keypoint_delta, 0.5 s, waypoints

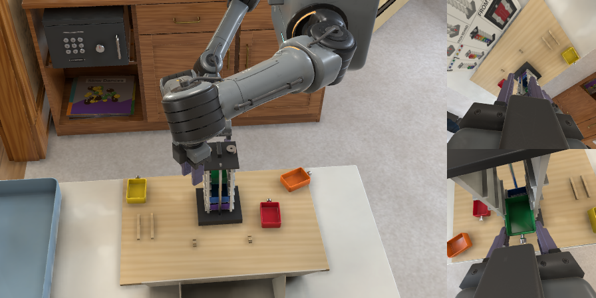R -3 1320 1236, 6 76 -64, -100 0 -9, 57. L -64 1150 1027, 0 100 0, -63 0 78, 32. Base. Camera 1449, 1 72 70, 100 -1 0

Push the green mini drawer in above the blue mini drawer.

R501500480489500500509500502 L500500500 B500500500
